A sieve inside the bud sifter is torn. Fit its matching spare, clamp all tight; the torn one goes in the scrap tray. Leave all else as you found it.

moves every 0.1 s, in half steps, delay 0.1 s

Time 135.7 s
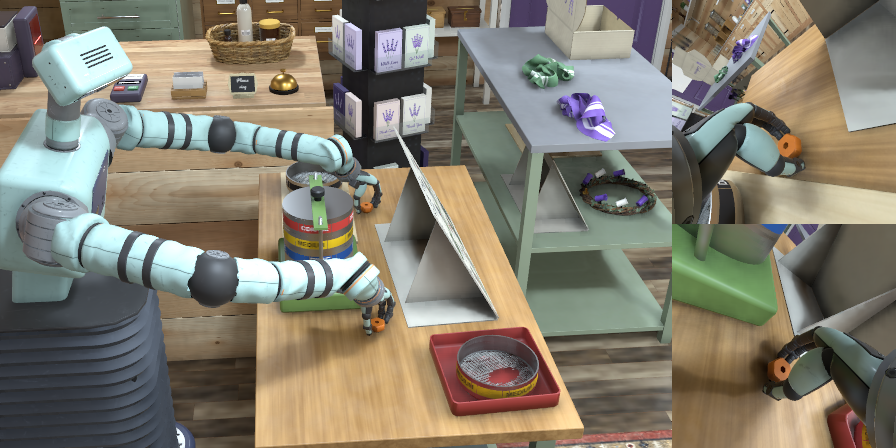C531 R519763596500600500556500583035t513515605i518563606m504563605e451699541 L518763719500600500423500436036t512485605i518437606m504437605e430716723

Rt500504500i500496500m500496500 Lt500496500i500505500m500504500
Rt500502499i500497499m500499499
Rt501509498i500494498m500497499 Lt500501500i500501500m500499500
Rt501515496i499491497m500496498 Lt501493498i500503498m500500499
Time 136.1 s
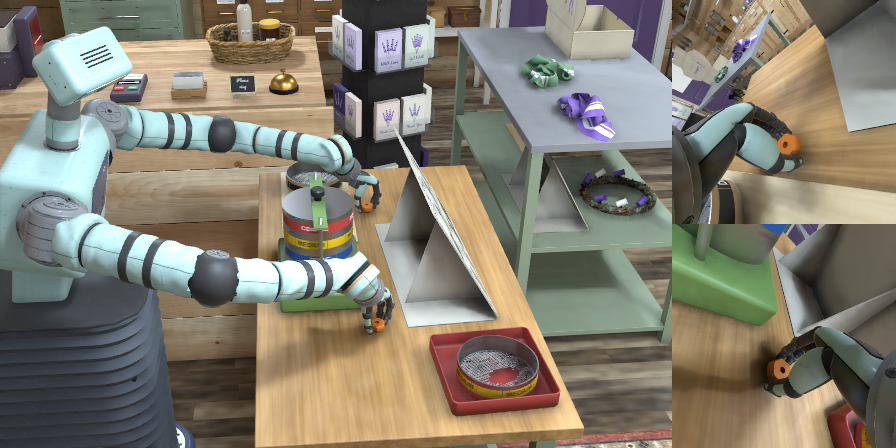C531 R519763596500600500556500583028t513518605i518558606m504559605e451699541 L518763718500600500423500436029t512482605i518441606m504441605e430716723

Rt501516496i499491498 Lt501486497i500507498m500502499
Ri499490498m500495499 Lt502483496i499510498m500505499
Li499510498
Li499512497m500506498
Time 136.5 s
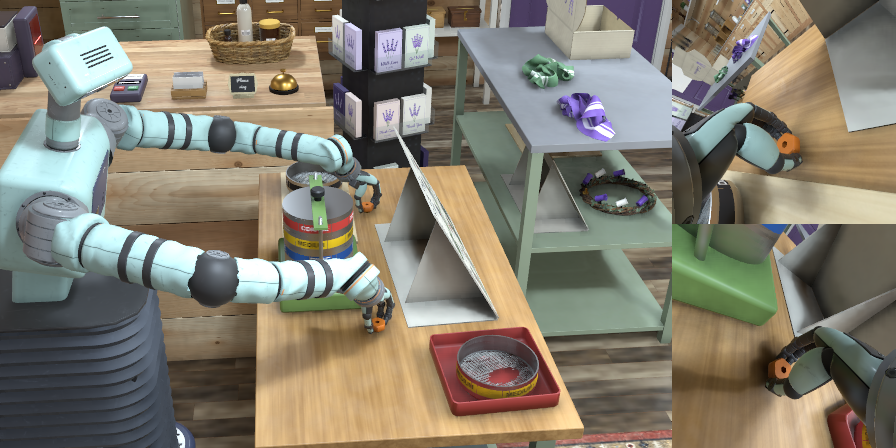C531 R519763596500600500556500583026t513520604i517558605m503559605e451699541 L518763718500600500423500436027t513479604i518441605m503440605e431716723

R507502498m500494498 L506502500
R507496498 L506496500t501485496
R507486498 L504486501
R506476500 L504476501
